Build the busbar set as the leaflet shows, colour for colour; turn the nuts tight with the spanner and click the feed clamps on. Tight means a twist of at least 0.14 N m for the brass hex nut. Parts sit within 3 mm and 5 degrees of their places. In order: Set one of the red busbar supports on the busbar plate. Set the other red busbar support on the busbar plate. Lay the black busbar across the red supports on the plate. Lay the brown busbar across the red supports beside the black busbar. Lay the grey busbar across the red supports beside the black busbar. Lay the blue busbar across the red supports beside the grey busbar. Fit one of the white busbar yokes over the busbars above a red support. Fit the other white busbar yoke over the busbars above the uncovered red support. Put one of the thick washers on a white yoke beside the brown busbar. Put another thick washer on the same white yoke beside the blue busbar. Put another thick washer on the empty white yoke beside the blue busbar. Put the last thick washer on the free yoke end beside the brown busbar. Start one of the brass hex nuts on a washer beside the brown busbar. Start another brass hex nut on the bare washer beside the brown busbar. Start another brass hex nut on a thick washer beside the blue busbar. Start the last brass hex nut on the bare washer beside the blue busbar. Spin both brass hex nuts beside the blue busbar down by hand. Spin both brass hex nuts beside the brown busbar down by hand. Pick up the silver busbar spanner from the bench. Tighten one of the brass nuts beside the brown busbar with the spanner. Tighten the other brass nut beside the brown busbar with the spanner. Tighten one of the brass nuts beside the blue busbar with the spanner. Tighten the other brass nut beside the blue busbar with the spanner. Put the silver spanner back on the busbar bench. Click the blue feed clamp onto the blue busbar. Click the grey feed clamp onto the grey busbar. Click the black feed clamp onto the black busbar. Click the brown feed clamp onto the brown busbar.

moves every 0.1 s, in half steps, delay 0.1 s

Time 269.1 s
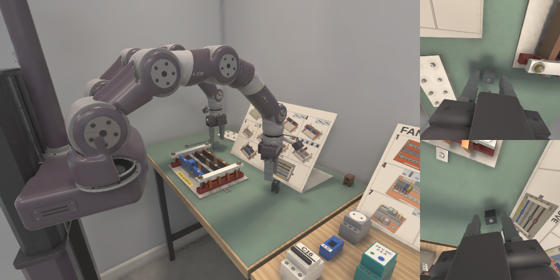C522 R548608429500600500551500586046e503508398 L504610521500600499410499457045e463504491

hold
R500498497
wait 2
L491510513
L483522527
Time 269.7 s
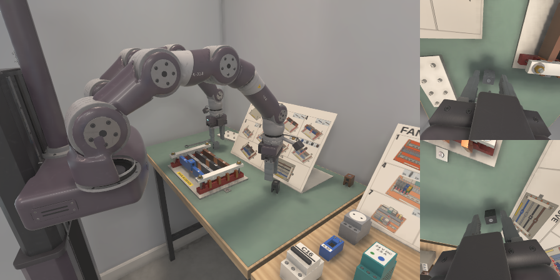C522 R548608428500600500551500586046e503508398 L503612523500600499410499457045e463505491

L486526522
L495524506502500501500
L498520499
L498516496
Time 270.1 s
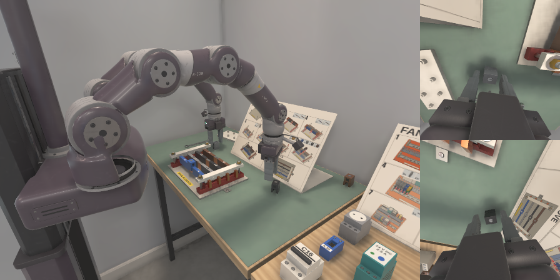C522 R548608429500600500551500586046e503508398 L501617525499600499410499457045e464510494

L498508496
L498502496500500500460
L500498497500500500460
L498496499500500500471
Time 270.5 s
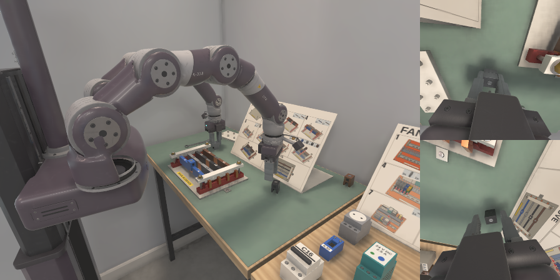C522 R548608429500600500551500586046e503508398 L501618525499600499410499457028e464511494

hold
L500496497
L500490497
L499478494500498500500
L494448481500488500500
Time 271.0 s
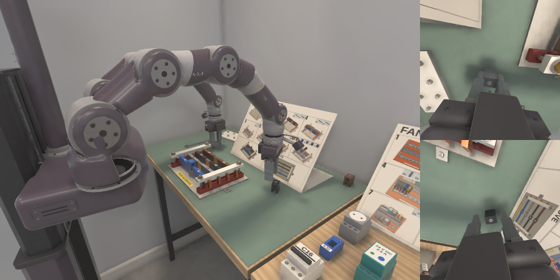C522 R548608429500600500551500586046e503508398 L502616525499600499410499456028e463509493

L488418462500474500500
R498496496 L482408440500458500500
L479412423499444502500
L476434411499434502500
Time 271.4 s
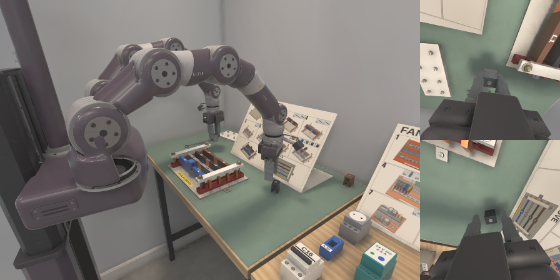C522 R548608429500600500551500586046e503507398 L499598513500600500427500431028e459490484

L473458401499426502500
L470480395497420500500
L470494392497418500500
L471504390497418500500
